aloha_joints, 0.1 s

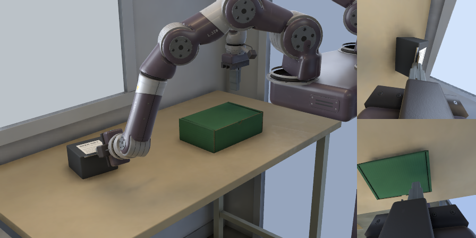R joints -16 50 -5 110 0 25 18, 451 -77 947, 0 0 -100, -4 -100 0, 0. L joints 53 64 41 57 -72 -59 108, 507 472 869, 90 -17 -41, 40 -8 91, 0. Torso joints 789. Base. Camera -543 1196 1426, 67 -66 -35, -71 -70 -3
[0.917, 1.122, 0.716, 0.989, -1.255, -1.033, 1.892, 0.00, -0.279, 0.873, -0.080, 1.913, 0.003, 0.430, 0.320, 0.00, 0.789, 0.000, 0.000, 0.000]

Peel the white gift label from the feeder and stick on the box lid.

[0.913, 1.106, 0.716, 1.003, -1.261, -1.010, 1.899, 0.00, -0.280, 0.871, -0.080, 1.913, 0.002, 0.432, 0.321, 0.00, 0.789, 0.000, 0.000, 0.000]
